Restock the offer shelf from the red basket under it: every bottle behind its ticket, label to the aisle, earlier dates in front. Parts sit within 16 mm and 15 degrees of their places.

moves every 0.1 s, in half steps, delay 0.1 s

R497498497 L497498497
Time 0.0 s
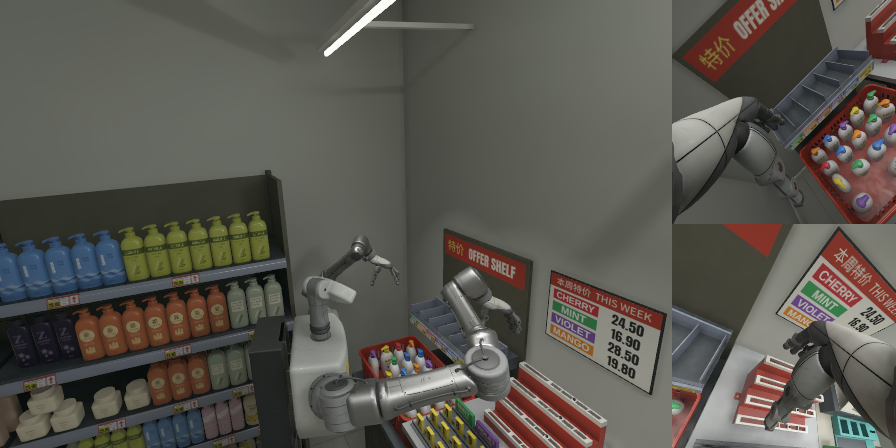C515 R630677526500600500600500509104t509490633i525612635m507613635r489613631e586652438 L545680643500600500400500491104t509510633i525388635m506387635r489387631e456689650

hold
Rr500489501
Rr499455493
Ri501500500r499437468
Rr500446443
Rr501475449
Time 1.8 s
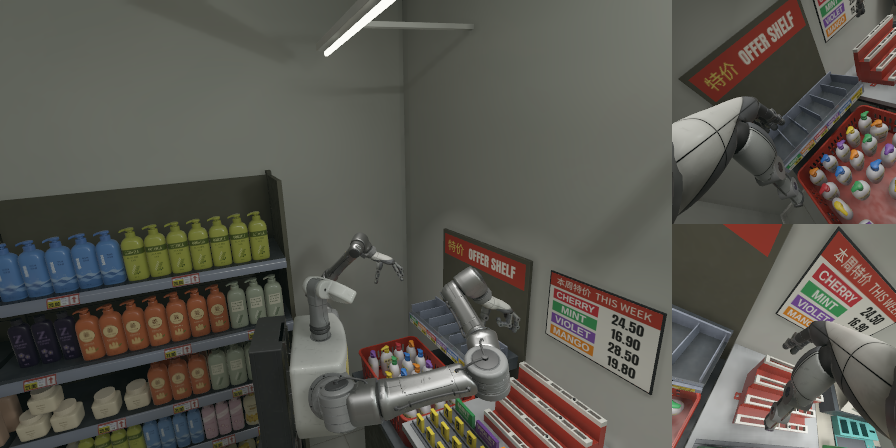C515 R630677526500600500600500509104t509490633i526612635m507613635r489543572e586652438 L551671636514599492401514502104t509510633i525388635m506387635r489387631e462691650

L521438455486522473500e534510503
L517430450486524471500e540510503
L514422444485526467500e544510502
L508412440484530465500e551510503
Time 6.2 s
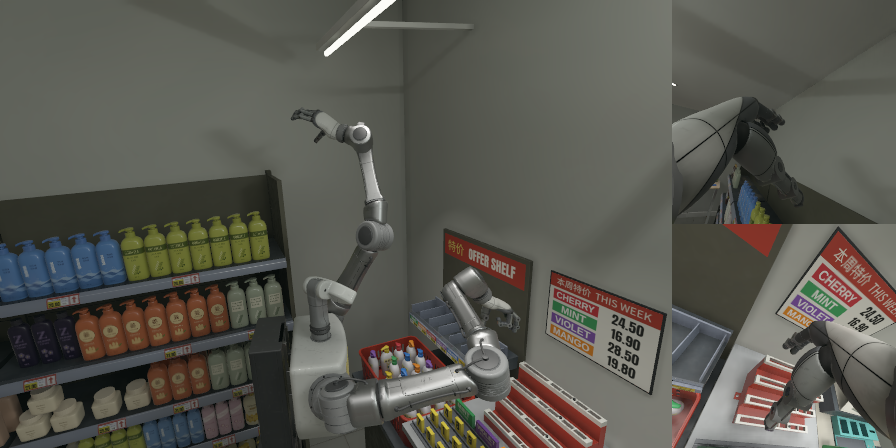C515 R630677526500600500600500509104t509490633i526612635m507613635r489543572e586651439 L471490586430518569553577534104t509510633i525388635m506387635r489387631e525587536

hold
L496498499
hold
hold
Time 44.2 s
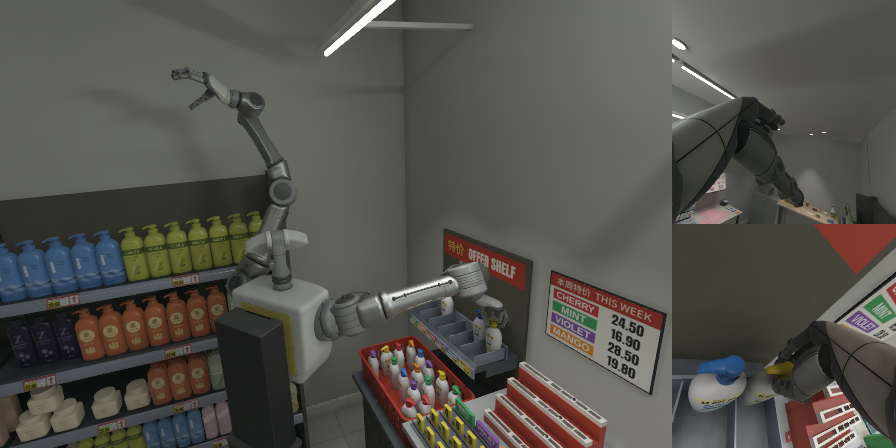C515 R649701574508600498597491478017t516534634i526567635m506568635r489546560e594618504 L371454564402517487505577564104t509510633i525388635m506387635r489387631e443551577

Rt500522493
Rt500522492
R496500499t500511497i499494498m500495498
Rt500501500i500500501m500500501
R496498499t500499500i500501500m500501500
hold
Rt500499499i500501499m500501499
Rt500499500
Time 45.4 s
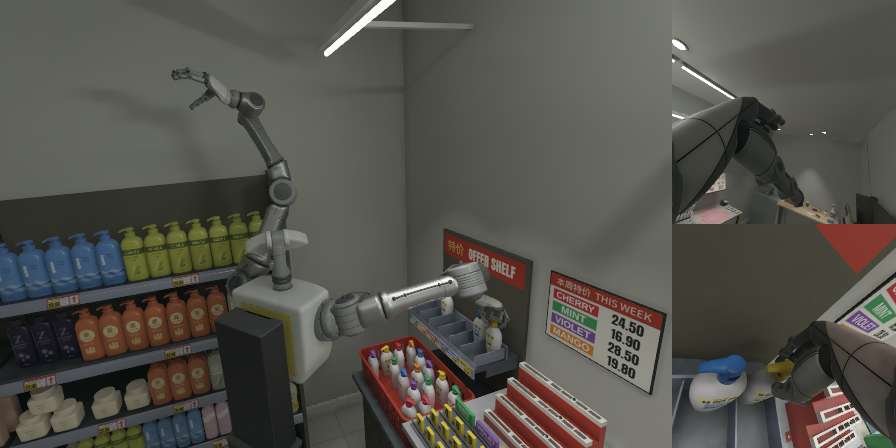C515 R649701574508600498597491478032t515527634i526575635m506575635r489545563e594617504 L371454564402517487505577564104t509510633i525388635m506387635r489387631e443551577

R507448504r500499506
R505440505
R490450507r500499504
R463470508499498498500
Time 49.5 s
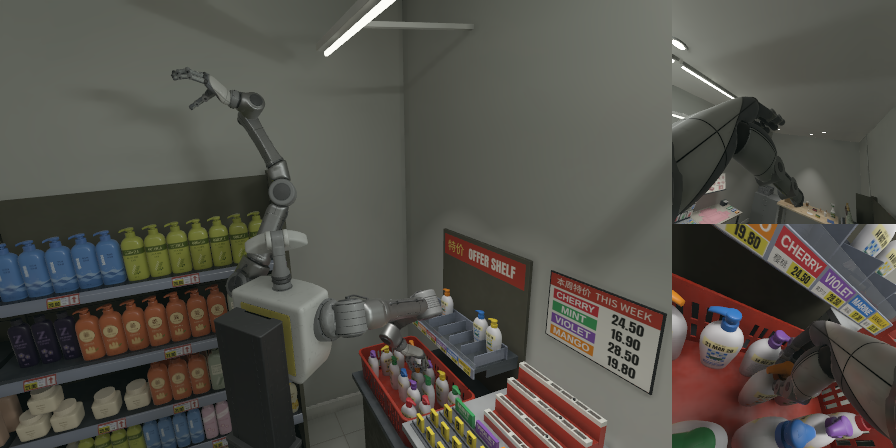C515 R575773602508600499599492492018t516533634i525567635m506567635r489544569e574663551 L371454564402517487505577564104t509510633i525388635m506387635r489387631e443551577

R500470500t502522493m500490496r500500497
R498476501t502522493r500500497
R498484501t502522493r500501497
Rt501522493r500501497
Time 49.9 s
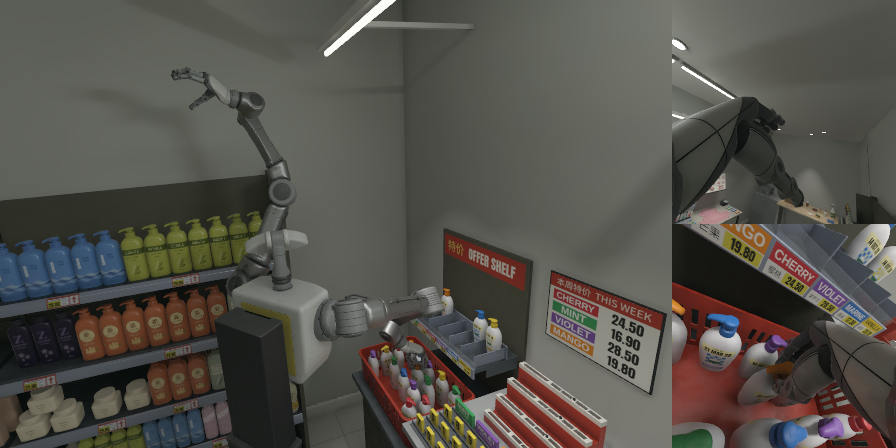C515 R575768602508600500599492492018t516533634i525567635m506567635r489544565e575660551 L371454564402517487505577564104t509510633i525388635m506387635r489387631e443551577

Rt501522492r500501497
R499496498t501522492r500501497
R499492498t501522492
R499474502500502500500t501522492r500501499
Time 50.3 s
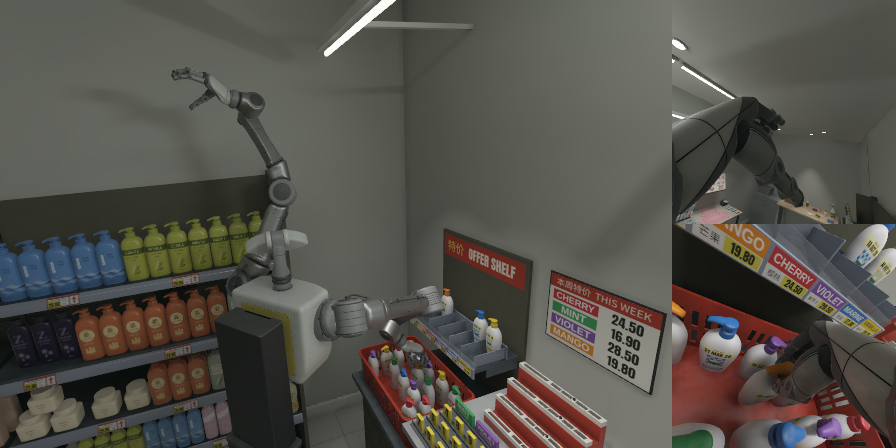C515 R575768602508600499599492492018t516534634i525567635m506568635r489545561e575659551 L371454564402517487505577564104t509510633i525388635m506387635r489387631e443551577

R499450511501502502500t501522492r500501499
R500420523499502504500t501522492
R503398534498502507500t501521492
R508380543498504509500t501521492
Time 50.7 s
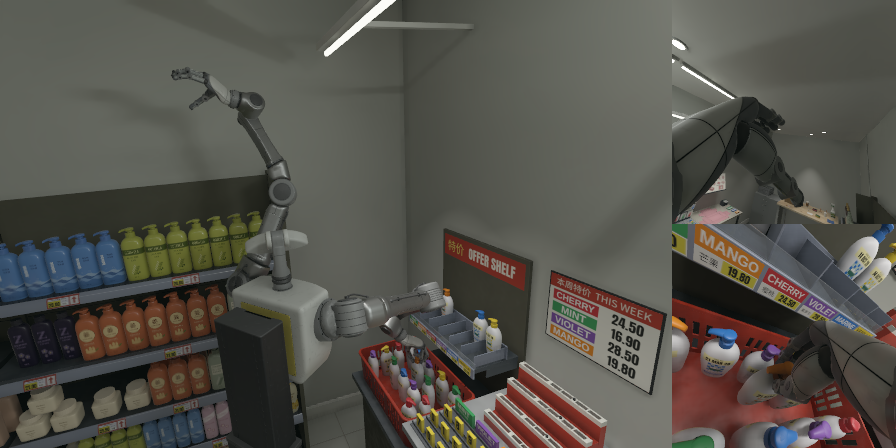C515 R576756606506600499599493490018t516534634i525567635m506568635r489546560e577650551 L371454564402517487505577564104t509510633i525388635m506387635r489387631e443551577

R509374547500504508500t501521492
R514372550500504506500t501522493
R516374550500504506500t501521493
R516376552500504506500t500521493
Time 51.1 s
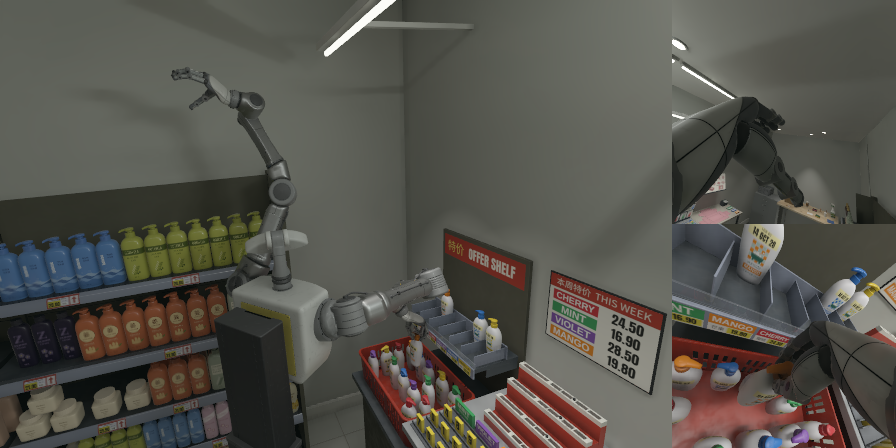C515 R578731616501600499599499488018t516533634i525567635m506568635r489546560e578635550 L371454564402517487505577564104t509510633i525388635m506387635r489387631e443551577

R519376553500504506500t500522492
R525378553500506506500t500522492
R529382554t500522492
R538394556502504499500t500522492
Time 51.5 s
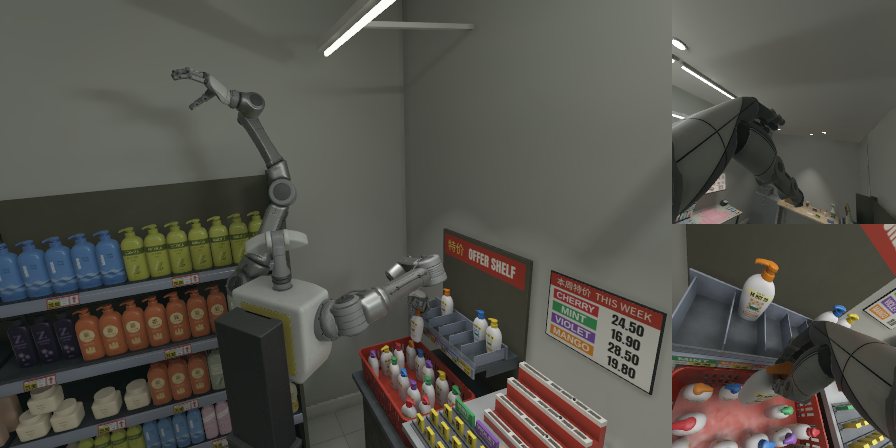C515 R583706627496600498599504484018t516533634i525567635m506567635r489546560e576624552 L371454564402517487505577564104t509510633i525388635m506387635r489387631e443551577

R547408558501504498500t500522492
R559438554500504494500t500521492
R568468550501504487500t500521492
R573500540500504485500t500521493
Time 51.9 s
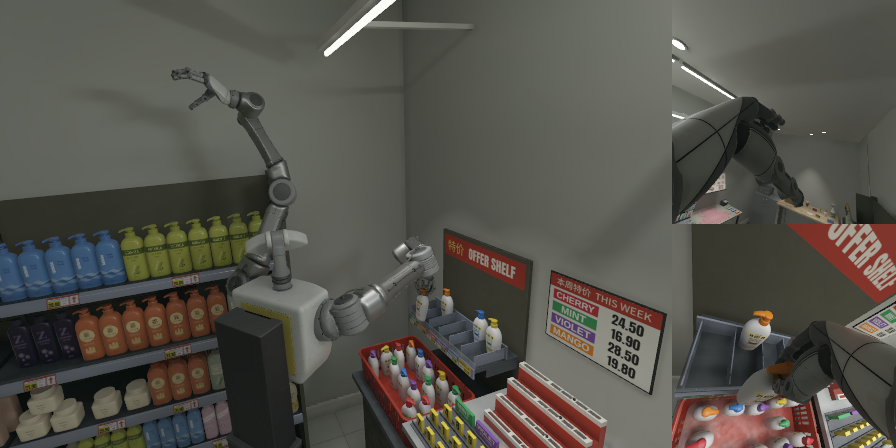C515 R594690639498600498598502481018t516533634i525567635m506567635r489546560e568622560 L371454564402517487505577564104t509510633i525388635m506387635r489387631e443551577

R569520533500502484500t500521493
R554534522500500485500t500521493
R535538513501500489500t500522492
R518536503502500493500t500522492
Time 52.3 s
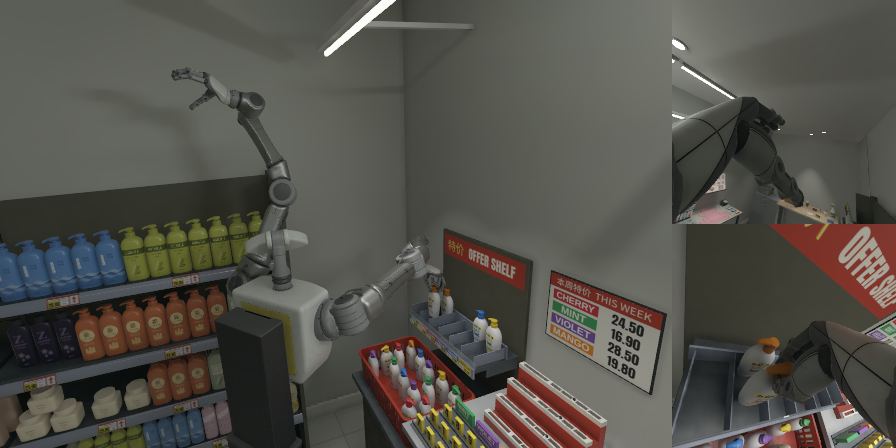C515 R608695646506600497598493480018t516533634i525567635m506567635r489546560e561630568 L371454565402517487505577564104t509510633i525388635m506387635r489387631e443551577

R506528498t500522492
R501520498t499522492
R499512498t499521492
R497504497t499521492
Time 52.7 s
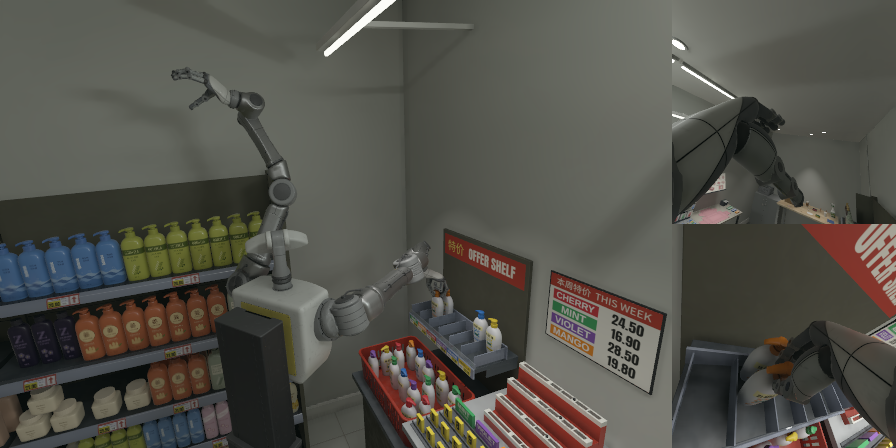C515 R610701647508600498598492480018t516533633i525567635m506567635r489546560e560634569 L371454564402517487505577564104t509510633i525388635m506387635r489387631e443551577

Rt499521493
Rt499521493
Rt499521493
R497500497t499516495i499491497m500492497
Rt500506499i500497499m500497499
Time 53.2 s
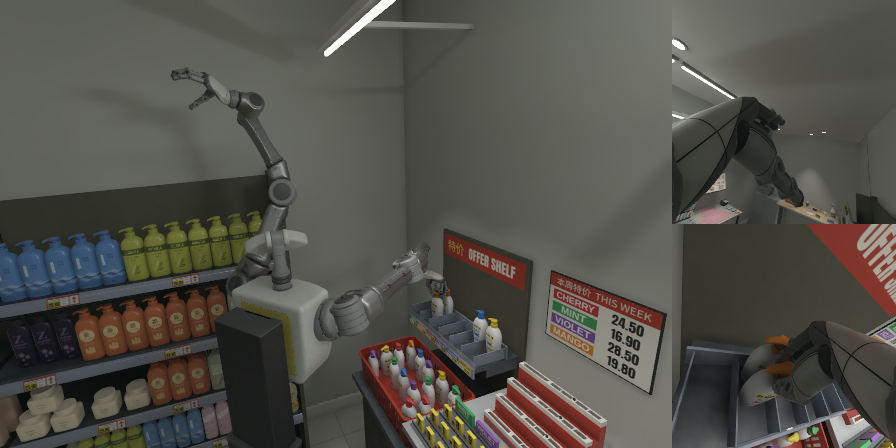C515 R610701647509600498598491480018t516533633i525567635m506567635r489546560e560634569 L371454564402517487505577564104t509510633i525388635m506387635r489387631e443551577

R497498497t500499500i500501500m500501500
R499498496
Ri499501500m500501500
Rt500500499i500501500m500501500
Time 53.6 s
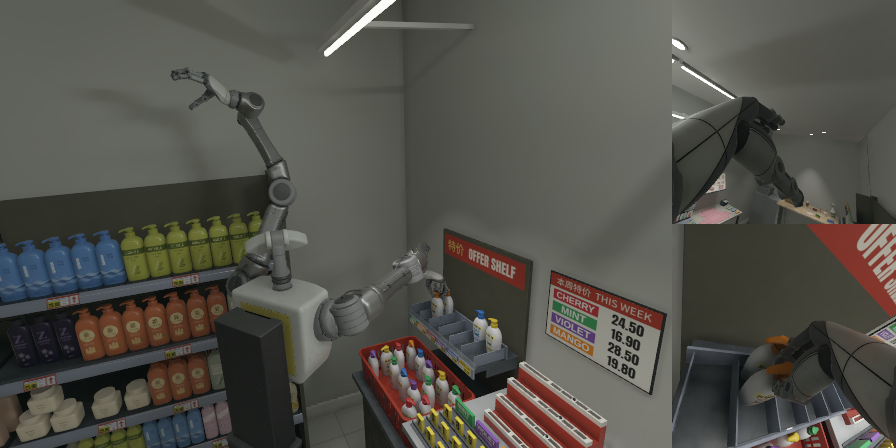C515 R610701647508600498598491480021t515531634i526568635m506569635r489546560e560634569 L371454564402517487505577564104t509510633i525388635m506387635r489387631e443551577

R497496497t500498500i500503500m500503500
Rt499495500i500506500m500505500r500499503
R496490495t499495501r500499506
R497474488i500503500m500503500r500499507
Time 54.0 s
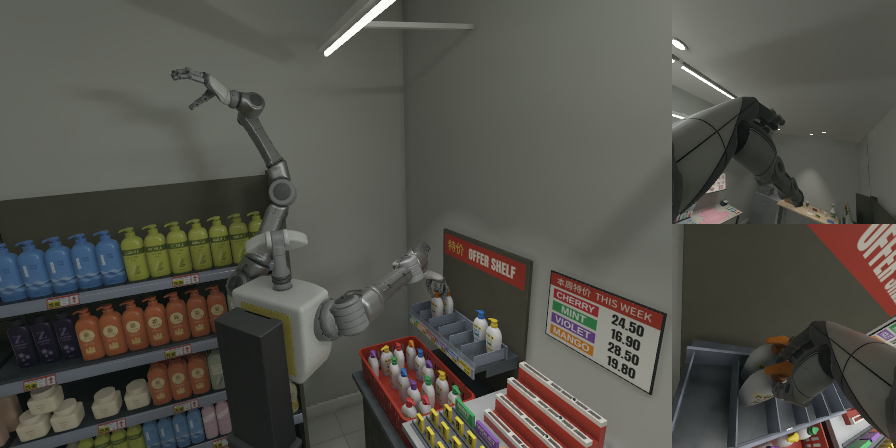C515 R610701647508600498598491480029t515528634i525573635m506572635r489546562e560634569 L371454564402517487505577564104t509510633i525388635m506387635r489387631e443551577

R498456484t500500501r500499506
R498444478t500501500r500499505
R491446475499502498500t500499500i500502500m500502500r500499504
R476474473501502498500t500499500
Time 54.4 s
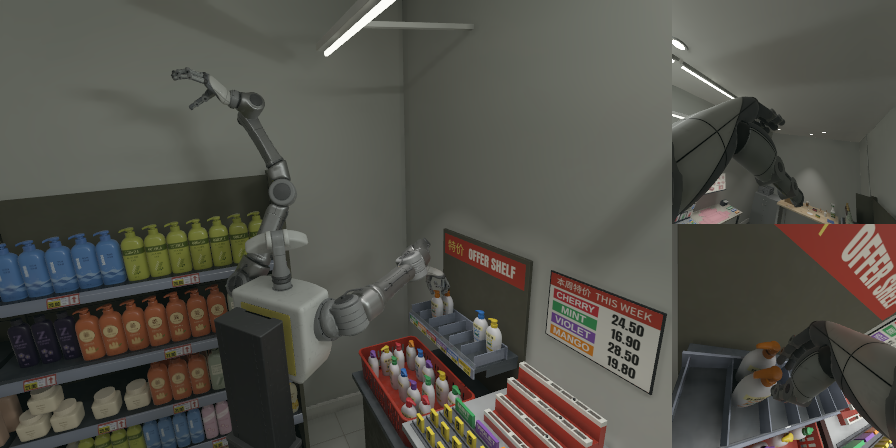C515 R610693644509600498598491480032t515526634i525575635m506574635r489544569e565626564 L371454564402517487505577564104t509510633i525388635m506387635r489387631e443551577

R459512472503504495500
R439554467506506492500
R424582465508506492500
R417602463508506490500
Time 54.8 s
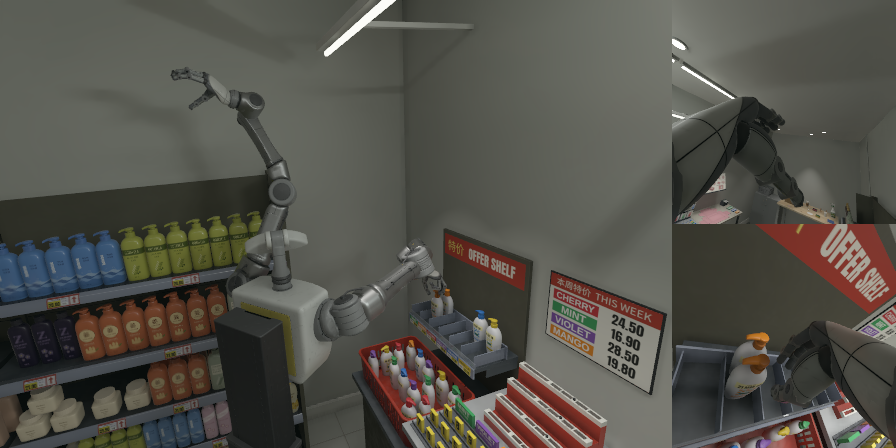C515 R600698638514599501596487476035t514525634i525576635m506576635r489544571e570625560 L371454564402517487505577564104t509510633i525388635m506387635r489387631e443551577

R417610463506506490500
R424618465506506490500
R433624469508506490500 L495500497
R449628475508506490500
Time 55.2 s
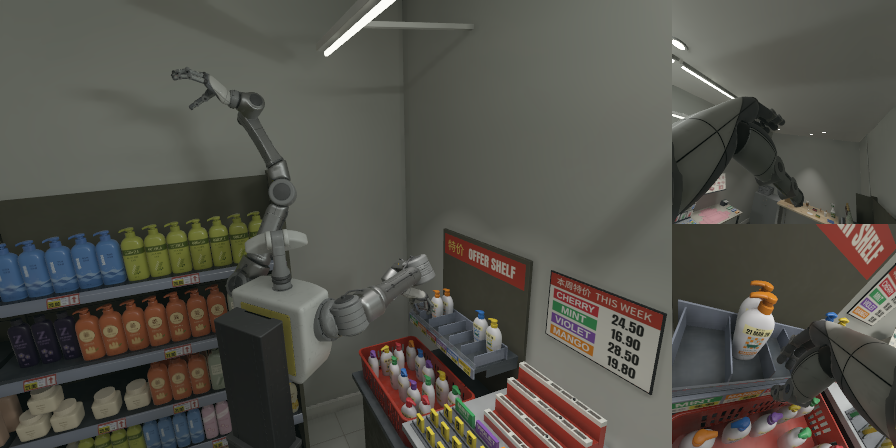C515 R585721631522597506594481472035t514525634i525576635m506576635r489544571e567637563 L371454564402518487505577564104t509510633i525388635m506387635r489387631e443551577

R463630479506504492500
R481622484505502495500
R493608491505500495500
R505584496
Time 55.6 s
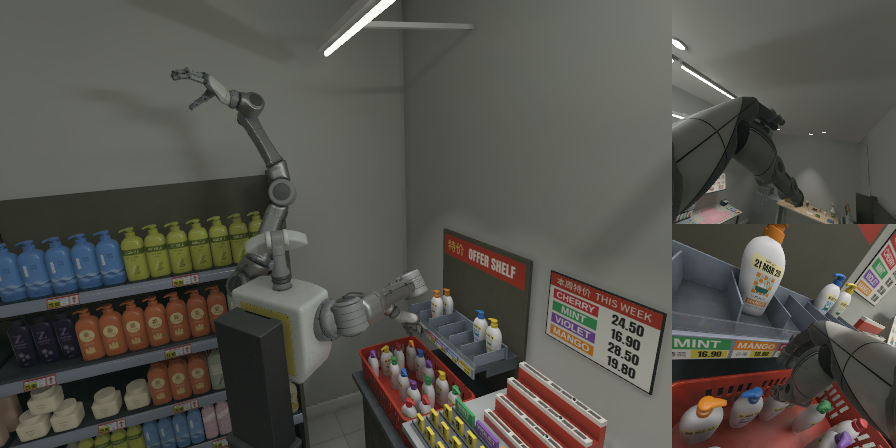C515 R579748628527596509592477468035t514525634i525576635m506576635r489544571e561655567 L371454564402518487505577564104t509510633i525388635m506387635r489387631e443551577

R509560502503500497500
R509534502
R504518501502498499500
R502506499
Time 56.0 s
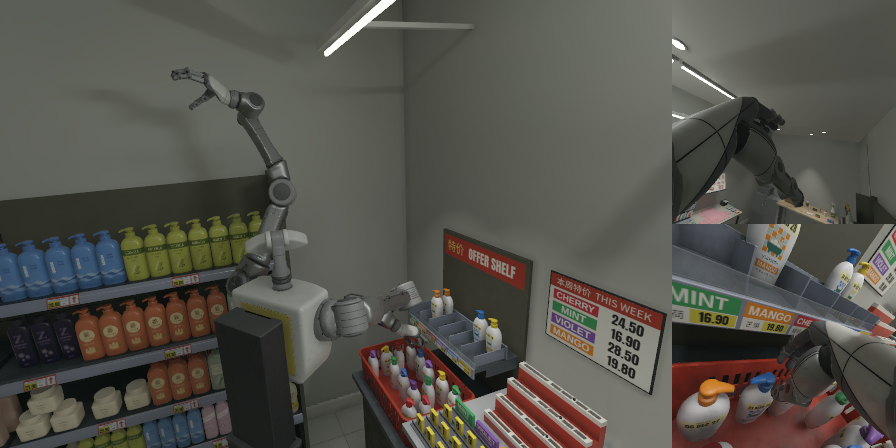C515 R581760628529595511591475468035t514525634i525576635m506576635r489544571e557662568 L371454564402518487505577564104t509510633i525388635m506387635r489387631e443551577

hold
hold
hold
hold
R506514500
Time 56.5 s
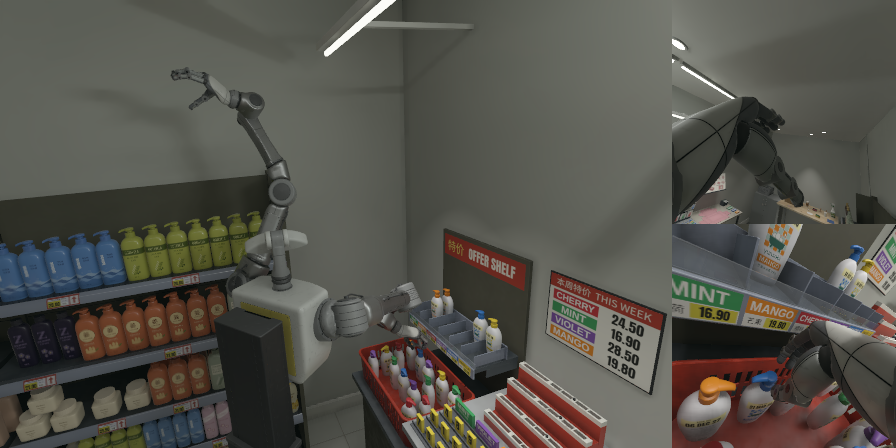C515 R581760628529595511592476469035t514525634i525576635m506576635r489544571e557662568 L371454564402517487505577564104t509510633i525388635m506387635r489387631e443551577

R511532503
R513542503502500499500
R510538506t500503500i500498500m500499500
R507532502t501506500i500495500m500495500
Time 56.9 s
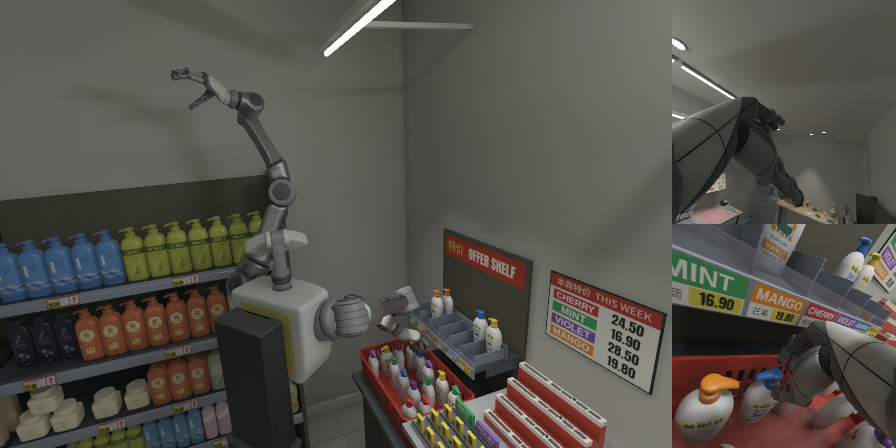C515 R584767629529595512592476468035t514525634i525576635m506576635r489544571e554669568 L371454564402517487505577564104t509510633i525388635m506387635r489387631e443551577

R502524501t502509500i500492500m500492500
R501516498t501505500i500490500m500490500
R501510498t500501500i500495500m500496500
Rt500502500i500499500m500501500
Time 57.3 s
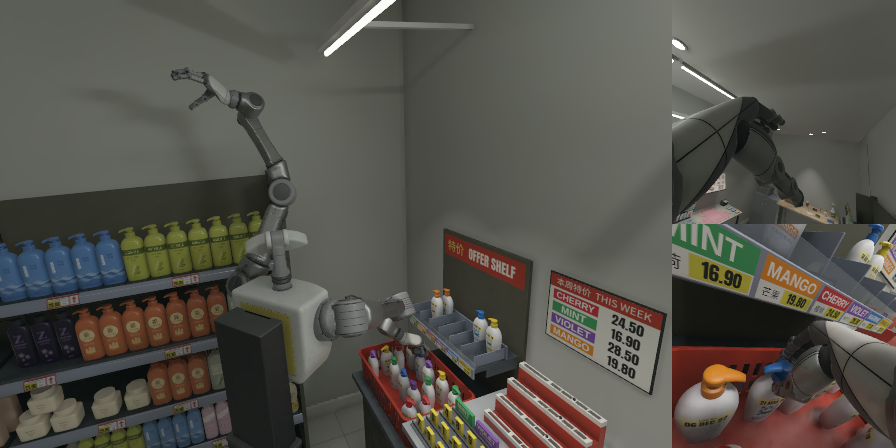C515 R584772630529595512592476468021t515531635i526569636m506568635r489544571e551673568 L371454564402518487505577564104t509510633i525388635m506387635r489387631e443551577

Rt501512496i499497498m500498498r500500499
Rt502521493i498492497m500493497r500500497
R500498500t503525491i498488496m500489496
R498484499t502523492i498487496m500489496r500500497
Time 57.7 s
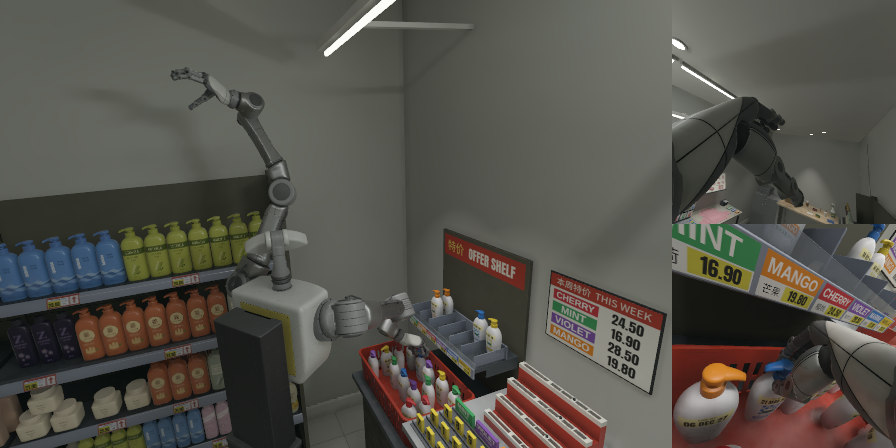C515 R585773630529595512592476468019t516534634i526570635m507569635r489544569e551673568 L371454564402517487505577564104t509510633i525388635m506387635r489387631e443551577

R498472499t502522493r500500497
R499470498t502522492r500500497
R497474497t502523492r500500497
Rt502523492r500501497
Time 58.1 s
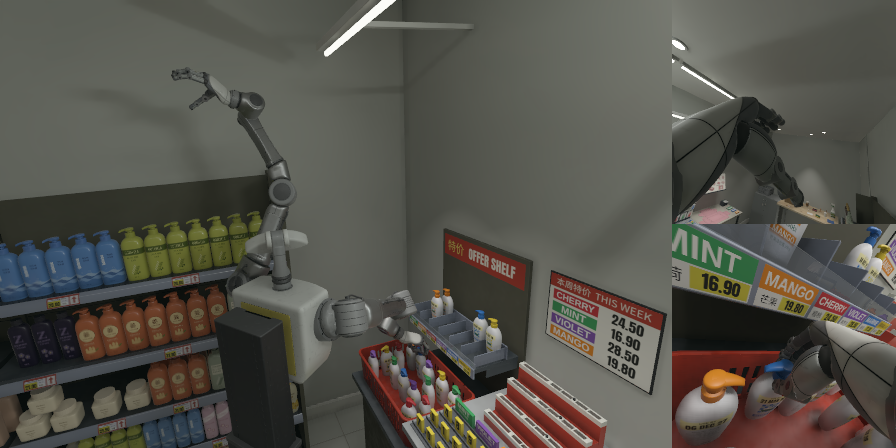C515 R585769630529595512592476468018t516534634i526568635m507568635r489544566e553670568 L371454564402517487505577564104t509510633i525388635m506387635r489387631e443551577

Rt502523492r500501497
Rt502523492r500501497
Rt502523492
R497490497t502523492r500501498
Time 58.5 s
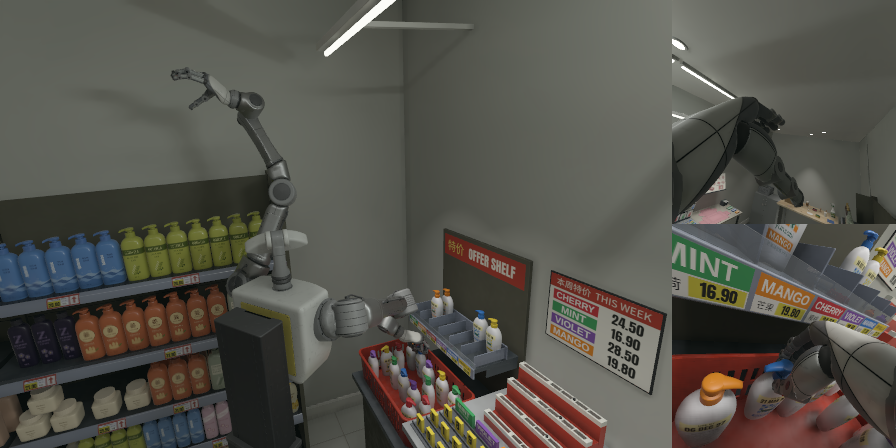C515 R584768630529595512592476468018t516534634i526568635m507568635r489545562e554669568 L371454564402517487505577564104t509510633i525388635m506387635r489387631e443551577

R492472494501500502500t502523492
R487446489501500504500t502523492r500501499
R483414476502500506500t502523492
R482388464501500510500t502523492
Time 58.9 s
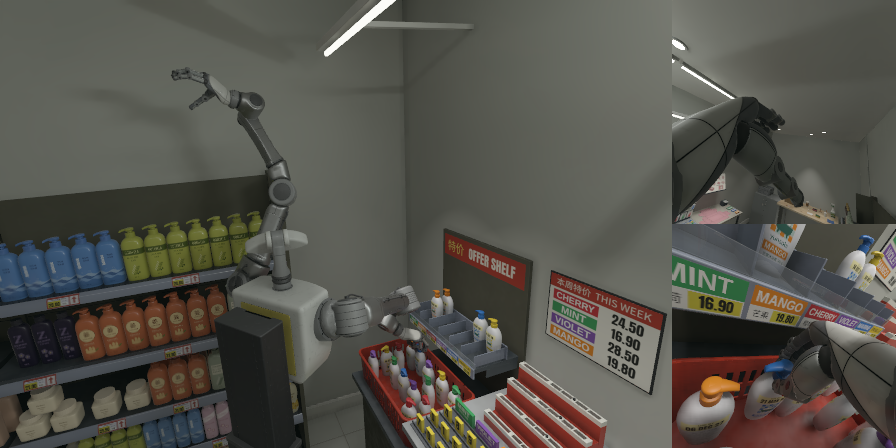C515 R582761628527595513592478468018t516534634i526568635m507568635r489546560e560660566 L371454564402517487505577564104t509510633i525388635m506387635r489387631e443551577

R496374449499500511500t502523492
R512370439496498509500t502523492
R526374430494496508500t502523492
R534378426492496508500t502523492
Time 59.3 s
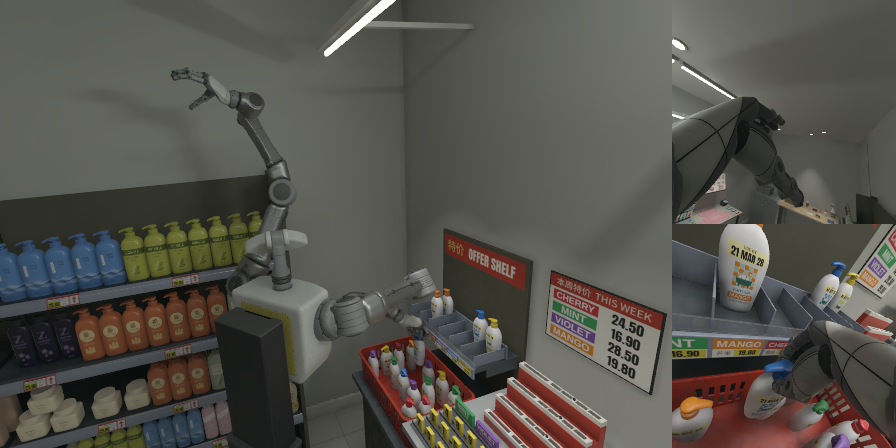C515 R582736618521597513594483470018t516534634i526568635m507568635r489546560e575637554 L371454564402517487505577564104t509510633i525388635m506387635r489387631e443551577

R542382426490498507500t502523492
R548384425489498505500t502523492
R553386423490496503500t502523492
R558390424490494503500t502523492
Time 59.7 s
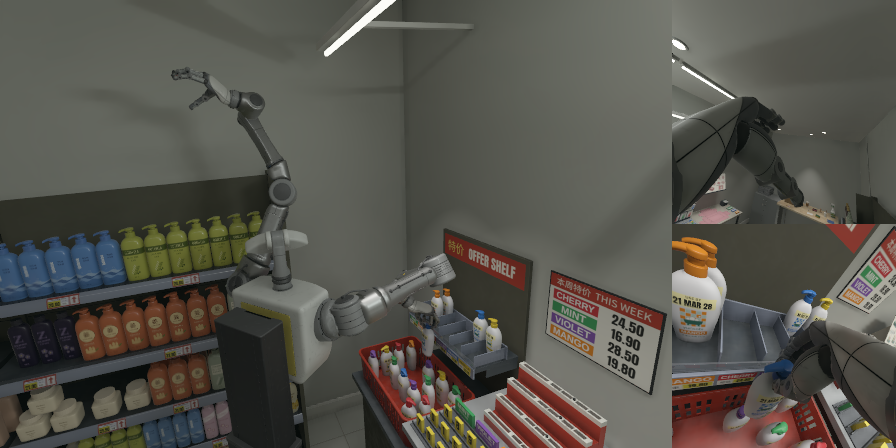C515 R592713602517598508595486473018t516534634i526568635m507568635r489546560e585618535 L371454564402517487505577564104t509510633i525388635m506387635r489387631e443551577

R565394428492494500500t502523492
R574404436495496497500t502523492
R580430453500496494500t502523492
R584458473504496493500t502523492
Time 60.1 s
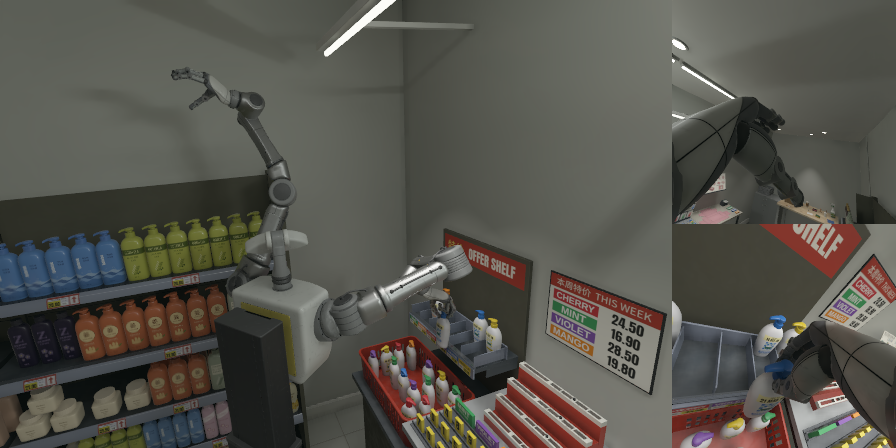C515 R606693588517598505596484478018t516534634i526568635m507568635r489546560e590607515 L371454564402517487505577564104t509510633i525388635m506387635r489387631e443551577

R585488493509496489500t502523492
R583512508513496486500t502523492
R568530512511498489500t502523492
R546536510508498492500t502523492
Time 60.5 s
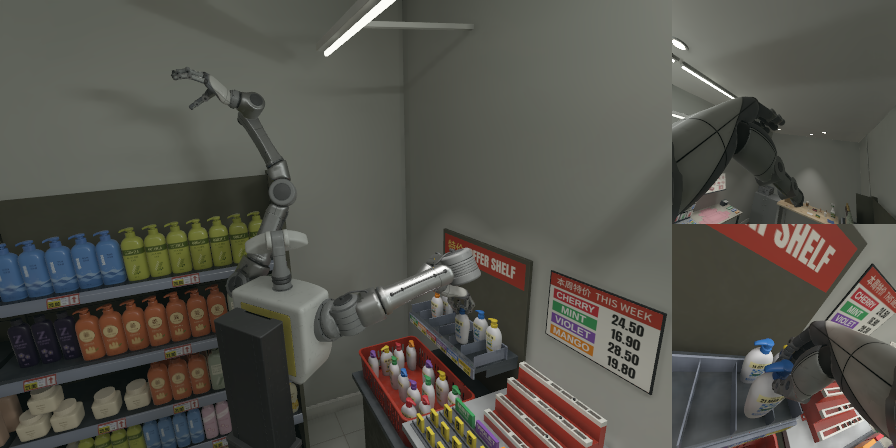C515 R625693587524596511596479479018t516534634i526568635m507568635r489546560e591610510 L371454564402517487505577564104t509510633i525388635m506387635r489387631e443551577

R522536506507498494500t502523492
R507530502t502523492
R498520499501500498500t502523492
R496510499t501523492
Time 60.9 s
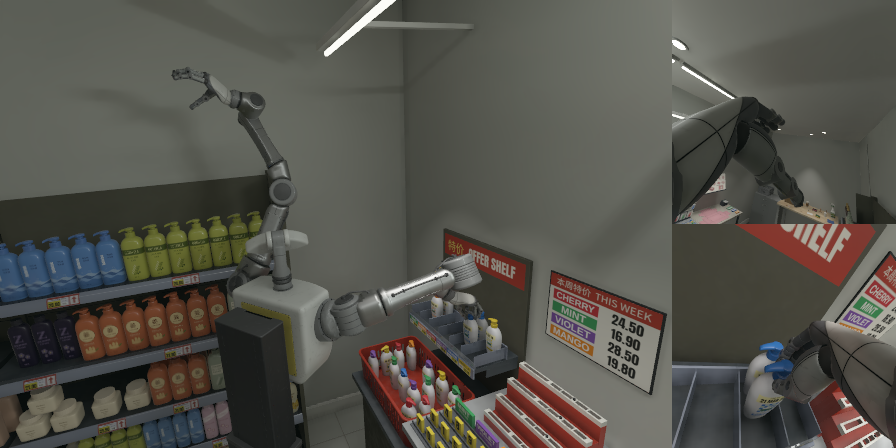C515 R630700589526595515595477479018t516534634i526568635m507568635r489546560e592614511 L371454564402517487505577564104t509510633i525388635m506387635r489387631e443551577

Rt501523492
R496500499t501522492
Rt501523492
Rt501522492
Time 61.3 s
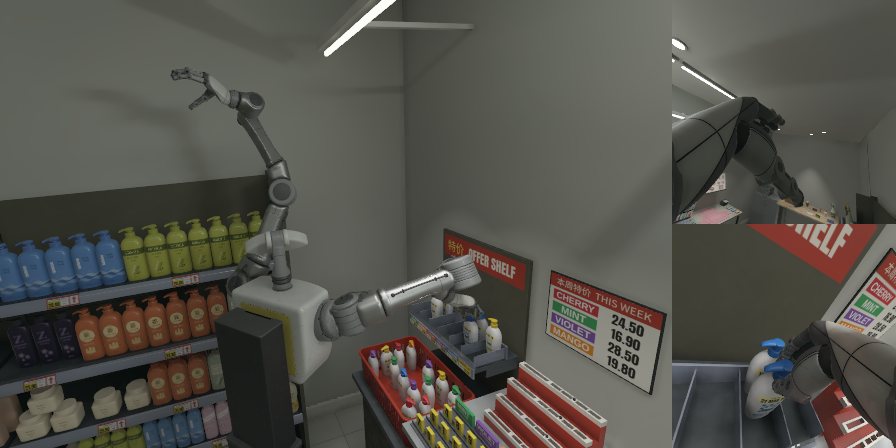C515 R630701588527595515595476479018t516534634i526568635m507568635r489546560e592615512 L371454564402517487505577564104t509510633i525388635m506387635r489387631e443551577

R498502501t501517495i499491498m500492497
R498500501t500506498i500497499m500497499
Rt500499500i499500500m500501500
R496498499i499501500
Rt500499500
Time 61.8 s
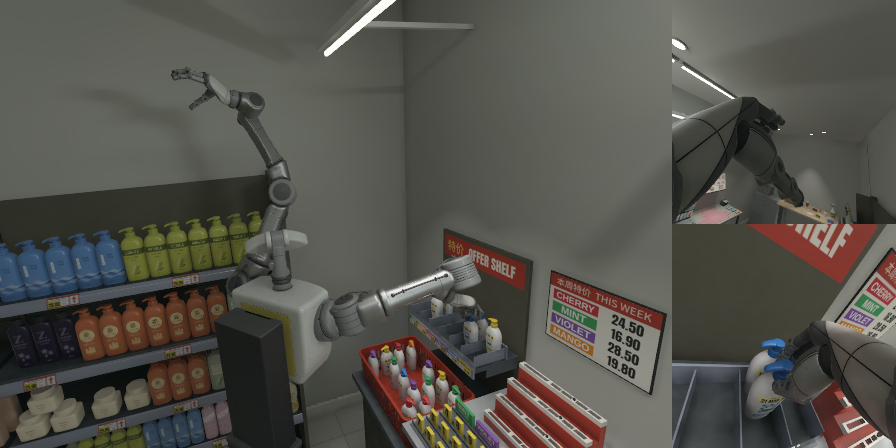C515 R630701588527595515595476479021t516532634i526570636m507570635r489546560e592615512 L371454564402517487505577564104t509510633i525388635m506387635r489387631e443551577

Rt500499500i500501500m500501500
Rt500497500i500503500m500503500
R496496499t499493500i500506499m500507500r500499503
R498492501m500507500r500498506
R501476504t499496500i500503500m500505500r500498508
